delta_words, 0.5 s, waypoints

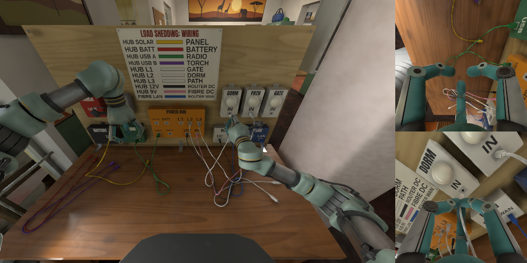R 167 334 550, -7 -4 100, 17 98 5, 1, tips 0 -10 144, 6 3 144, -7 4 144. L -277 341 419, 0 100 0, -50 0 86, 25, tips 0 21 133, 18 -10 133, -18 -10 132. Base. Head 0 36. Camera 609, 0 59 81, 100 0 0

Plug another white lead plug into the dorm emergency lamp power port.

R right 2 away 21 ccw 1 close 1t500511494i485492490m515492490 L right 0 close 1t500500500i500500500m500500500
